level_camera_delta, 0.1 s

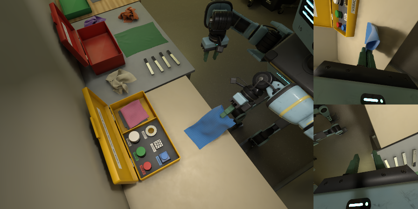R 246 649 629, 1 100 -1, -98 1 -22, 40. L 270 692 323, -59 74 -33, 65 67 36, 2. Base. Camera 1651, -4 87 49, 100 5 0

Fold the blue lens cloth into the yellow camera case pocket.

R500500500 L491469495505497496498 B500500500
